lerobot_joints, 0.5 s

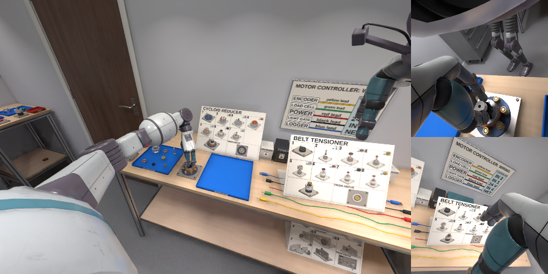R joints 98 22 -50 106 51 -115 60, 694 0 483, 0 0 -100, 100 0 0, 119, tips 21 -13 152, 30 130 154, 6 130 155. L joints 62 58 -37 62 100 -109 -116, 616 587 73, -1 -4 -100, 42 91 -4, 16, tips 23 -38 153, 34 -75 155, 9 -75 155. Torso joints 519. Camera 154 59 665, 64 56 -53, 66 -75 0
{"right_j1.pos": 98.5, "right_j2.pos": 21.5, "right_j3.pos": -49.7, "right_j4.pos": 106.0, "right_j5.pos": 50.8, "right_j6.pos": -115.1, "right_j7.pos": 59.9, "right_grip.pos": 100, "right_thumb_x.pos": 21.3, "right_thumb_y.pos": -13.5, "right_thumb_z.pos": 151.9, "right_index_x.pos": 30.0, "right_index_y.pos": 129.6, "right_index_z.pos": 153.6, "right_middle_x.pos": 5.7, "right_middle_y.pos": 130.3, "right_middle_z.pos": 154.5, "left_j1.pos": 61.5, "left_j2.pos": 58.5, "left_j3.pos": -36.8, "left_j4.pos": 62.4, "left_j5.pos": 100.2, "left_j6.pos": -108.5, "left_j7.pos": -115.7, "left_grip.pos": 14, "left_thumb_x.pos": 22.6, "left_thumb_y.pos": -38.3, "left_thumb_z.pos": 153.2, "left_index_x.pos": 34.4, "left_index_y.pos": -75.4, "left_index_z.pos": 155.1, "left_middle_x.pos": 9.1, "left_middle_y.pos": -74.8, "left_middle_z.pos": 154.7, "t1.pos": 519.0}

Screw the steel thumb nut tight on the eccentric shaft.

{"right_j1.pos": 98.5, "right_j2.pos": 21.5, "right_j3.pos": -49.7, "right_j4.pos": 106.0, "right_j5.pos": 50.8, "right_j6.pos": -115.2, "right_j7.pos": 59.9, "right_grip.pos": 100, "right_thumb_x.pos": 21.3, "right_thumb_y.pos": -13.4, "right_thumb_z.pos": 152.0, "right_index_x.pos": 30.0, "right_index_y.pos": 129.5, "right_index_z.pos": 153.6, "right_middle_x.pos": 5.7, "right_middle_y.pos": 130.2, "right_middle_z.pos": 154.5, "left_j1.pos": 59.1, "left_j2.pos": 60.1, "left_j3.pos": -35.2, "left_j4.pos": 64.6, "left_j5.pos": 102.0, "left_j6.pos": -104.1, "left_j7.pos": -109.1, "left_grip.pos": 15, "left_thumb_x.pos": 22.5, "left_thumb_y.pos": -37.1, "left_thumb_z.pos": 153.3, "left_index_x.pos": 34.4, "left_index_y.pos": -76.4, "left_index_z.pos": 155.1, "left_middle_x.pos": 9.1, "left_middle_y.pos": -75.9, "left_middle_z.pos": 154.7, "t1.pos": 518.9}
